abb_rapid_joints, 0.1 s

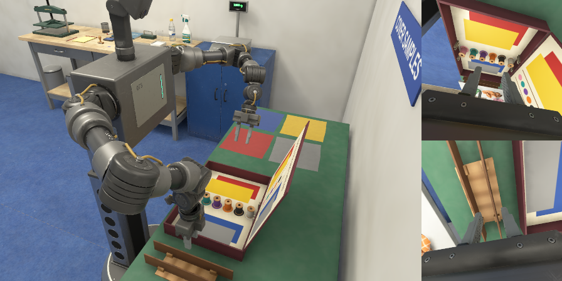R joints 97 39 -126 122 -60 -11 -10, 411 -281 941, 0 0 -100, 3 100 0, 36. L joints 80 57 -87 122 -60 7 63, 431 213 1034, -2 -53 -85, 100 -3 0, 40. Torso joints 842. Base. Camera 699 -841 1752, -30 77 -56, 93 37 0
T_ROB_R: MoveAbsJ [96.8,39.1,-125.9,122.3,-60.0,-11.5,-9.9], vmax, fine, tool0;
T_ROB_R: g_MoveTo 36.3;
T_ROB_L: MoveAbsJ [79.9,56.5,-86.6,121.8,-60.0,7.3,63.3], vmax, fine, tool0;
T_ROB_L: g_MoveTo 39.9;
Set_torso [841.7];
Set_base [0.0,0.0,0.0];

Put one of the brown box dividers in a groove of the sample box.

T_ROB_R: MoveAbsJ [91.3,39.1,-125.1,119.6,-58.6,-15.6,-12.4], vmax, fine, tool0;
T_ROB_R: g_MoveTo 30.3;
T_ROB_L: MoveAbsJ [80.2,56.5,-86.5,122.1,-60.2,7.5,63.7], vmax, fine, tool0;
Set_torso [839.0];
Set_base [0.2,0.0,0.0];
